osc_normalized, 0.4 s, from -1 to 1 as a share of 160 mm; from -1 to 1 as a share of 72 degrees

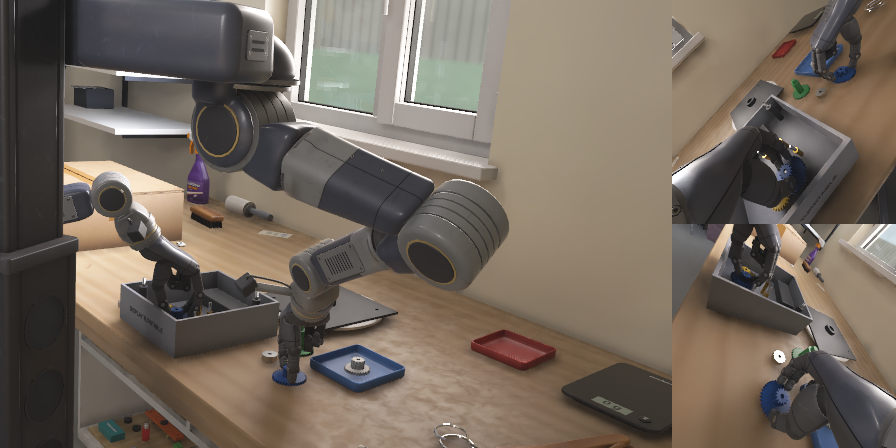R 289 -221 19, 0 0 -100, 88 47 0, 34, tips 15 22 124, 23 72 125, 6 70 125, -10 41 65, -21 39 58. L 345 27 50, 0 0 -100, -67 74 0, 18, tips 16 -34 124, 24 -73 125, 6 -61 124, -10 -40 64, -21 -39 57. Base. Camera -739 -602 523, 93 29 -23, 32 -94 9

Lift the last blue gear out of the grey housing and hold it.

[0.004, 0.021, 0.118, 0.000, 0.000, 0.000, 0.32, 0.000, 0.006, 0.000, 0.000, 0.000, 0.000, 0.000, 0.000, 0.000, 0.000, -0.001, 0.006, -0.001, 0.000, 0.006, 0.005, 0.012, 0.121, 0.000, 0.000, 0.000, 1.00, 0.000, 0.000, 0.000, 0.002, 0.001, -0.001, 0.000, 0.000, 0.000, 0.001, 0.000, -0.025, -0.002, -0.004, -0.018, 0.000, 0.000, 0.000]
